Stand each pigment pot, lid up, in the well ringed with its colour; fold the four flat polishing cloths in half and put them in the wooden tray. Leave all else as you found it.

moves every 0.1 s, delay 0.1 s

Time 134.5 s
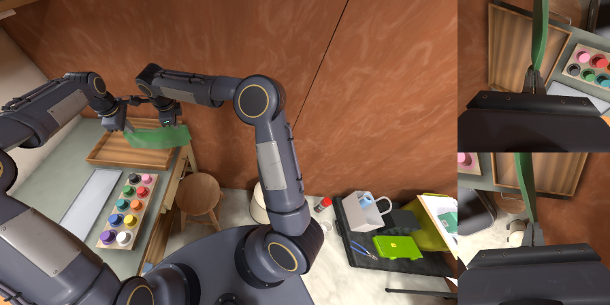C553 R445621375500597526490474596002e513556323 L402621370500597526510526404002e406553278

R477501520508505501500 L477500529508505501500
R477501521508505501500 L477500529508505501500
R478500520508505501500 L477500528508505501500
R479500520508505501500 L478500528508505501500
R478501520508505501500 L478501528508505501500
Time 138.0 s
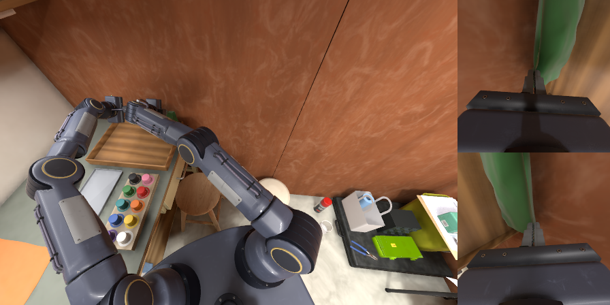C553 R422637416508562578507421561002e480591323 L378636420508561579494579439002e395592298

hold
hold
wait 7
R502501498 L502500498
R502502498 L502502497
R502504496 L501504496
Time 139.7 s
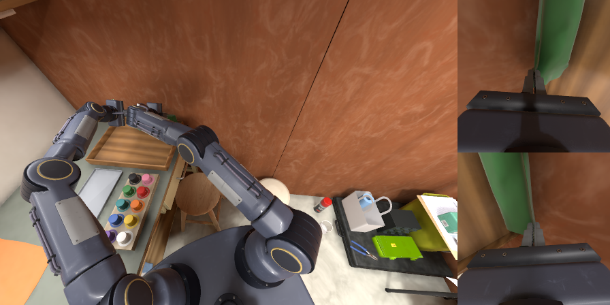C553 R422641413508563577507422563002e480589322 L377640417508563577493578437002e393592297

R500507489495500501500 L500508488495500500500
R500508488495500500500 L500507489495500500500
R501508488495500500500 L501508489495500501500
R501508488496500501500 L501508488496500501500
R501508489496500501500 L500507489496500501500
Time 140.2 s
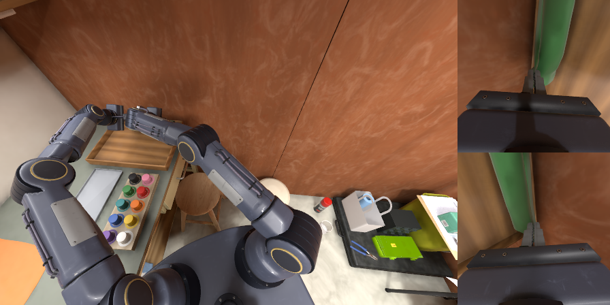C553 R421646407508570571508429570002e481587322 L377646411508570571492571430002e392589294

R500509489496500501500 L500508489496500501500
R500509489495500500500 L501509489495500500500
R500508489495500500500 L500508489495500500500
R500508489496500501500e502503504 L500508489496500501500
R501509489496500501500 L500508489496500501500
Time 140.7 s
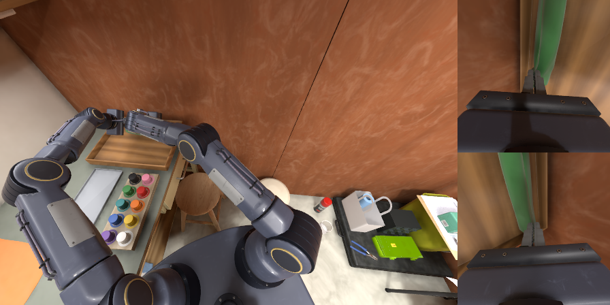C553 R420651402507576565508435575002e481587322 L376650406507575565492566425002e391587293

R501508489496500501500 L500508489496500501500
R501508490496500500500 L500507490496500500500
R501508490497500500500 L501508490497500500500
R501509490497500500500 L500508490497500500500
R500508490497500501500 L500508490497500501500
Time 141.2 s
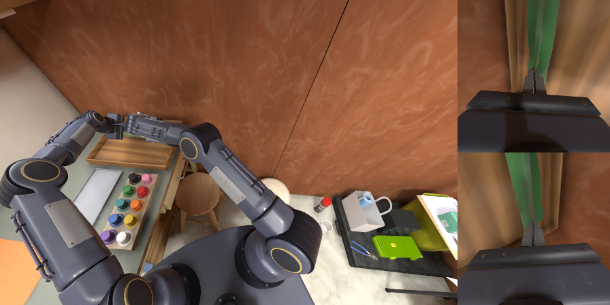C553 R420655397507579560508439579002e482587323 L376654402507579561492561421002e390586292

R500507490496500501500 L500508490496500501500
R501508491496500501500 L500508490496500501500
R501508491496500500500 L501508490496500500500
R501508491497500500500 L500507491497500500500
R500506491497500500500 L500506492497500501500
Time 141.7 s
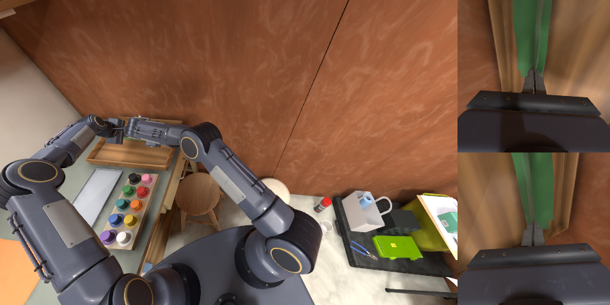C553 R420660392506583555509445583002e482587323 L375660396506583555491556417002e390586291

R500504493 L501504493
R501503495 L501502496
R502501498499500501500 L501501498499500500500
hold
R502499500
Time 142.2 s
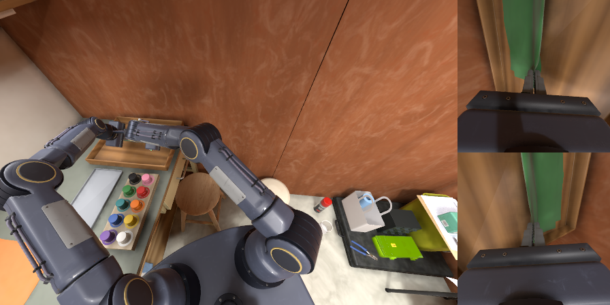C553 R419662390505585553509447584002e482587323 L375662394506585553491553416002e390585291

hold
hold
R501499499
hold
R500499499
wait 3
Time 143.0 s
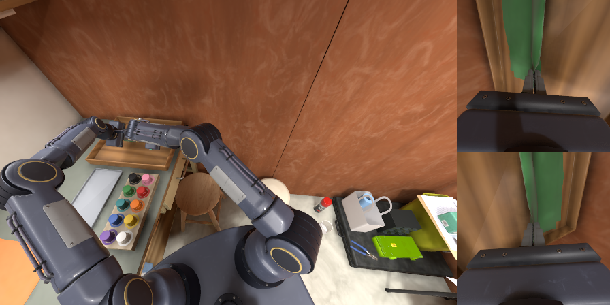C553 R419662390505585552509447584002e482587323 L375662394506585553491553416002e390586291

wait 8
R502499499500500500520 L501498499500500500520
hold
hold
R501499500
hold
hold
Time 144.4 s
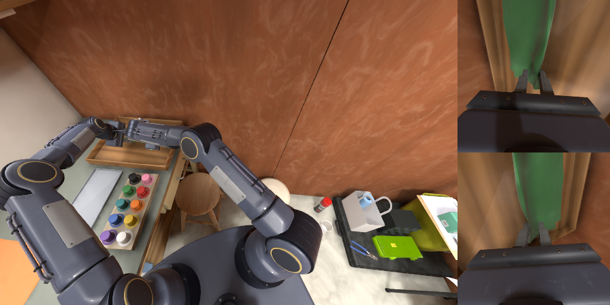C553 R419662390505585552509447584022e482587323 L375662394506585553491553416022e390585291

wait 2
R501498497 L501498497
R501497495 L501497495
R501495492499500500500 L500495492499500500500
R501494490497500500500 L500494490497500501500
R500492488496500501500 L500492488496500501500
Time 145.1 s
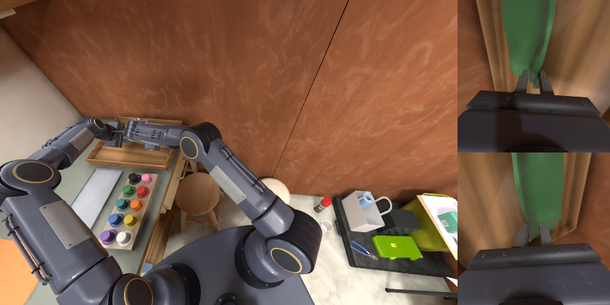C553 R419661388506586551509448585022e482585323 L375661392506585552491552415022e389583290

R500490488496500501503 L501490488496500501503
R500485488495500501500 L500485489495500500500
R501480489494500500507 L501480490494500500507
R502476491492500501500 L502475491493500501500
R504474491491500501505 L504474490491500501512
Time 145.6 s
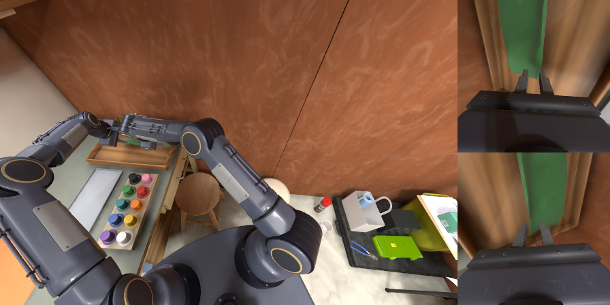C553 R418654382505590544510456589029e484581323 L374654387505590544491544411028e391577288

R510472490491500501500 L509472488490500501500
R516476485491500501504 L515475485490500501504
R524480482491499501500 L523480481491500501500
R530485479491499501504 L530485478492499501504
R534489478492499501500 L534489476492499501500
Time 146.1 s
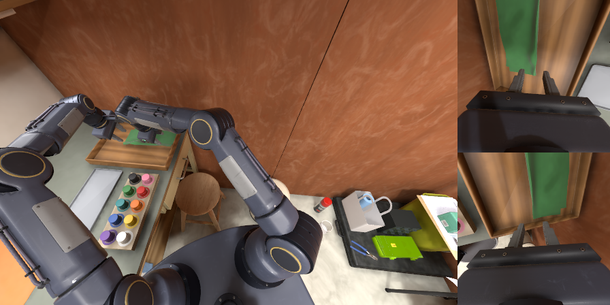C553 R424643376503595530510470595038e492573324 L380643381504595530490530405038e397571288

R535491477493499500505 L535491475492499501505
R535492478493499500500e535479504 L535492475493499501500
R534492477492499500504 L534492476493499500504
R535493478492499501500 L535492477493499500500
R535493478493499501504 L535492476493499501504
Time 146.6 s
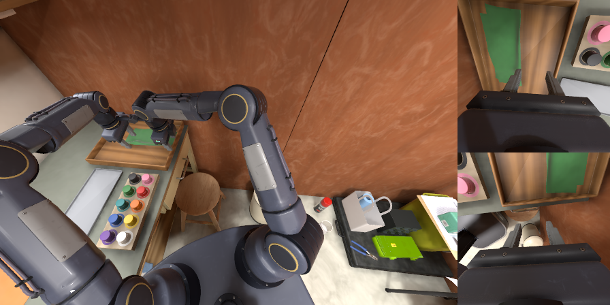C553 R441639365501598517508483598051e510559326 L397638368502598518492518402051e403559283

R534492478493499500500 L535492476493499501500
R531492479493499500500 L531492478493499500500
R528494482494500500500 L527493481494499500500
R524495485495500500504 L523494483495500500504
R520495487496499500500 L519495486496500500500
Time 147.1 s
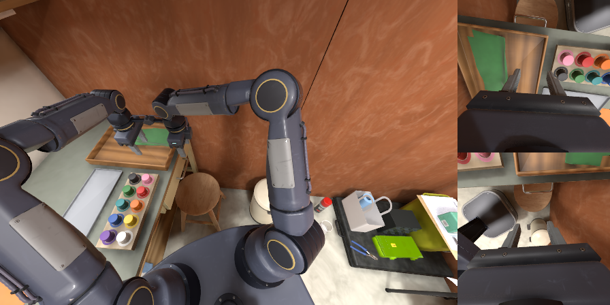C553 R458635354500600505507495600059e528550322 L414634356500600505494505400059e410551278

R515496490496499500500 L516496489496500500500
R510497493 L511498493
R506498495 L507499495
hold
R502499499
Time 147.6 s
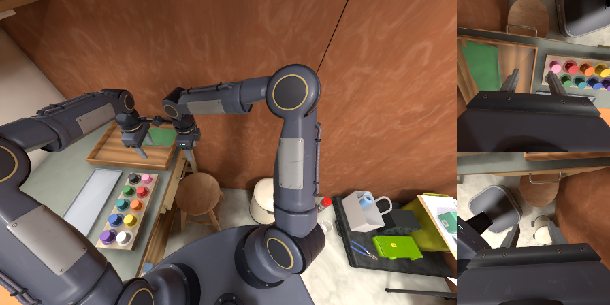C553 R464634350500600500506500600059e532548321 L420633352500600501494501400059e412549278

hold
L500499499
R500499499
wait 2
L499499500
R500499499
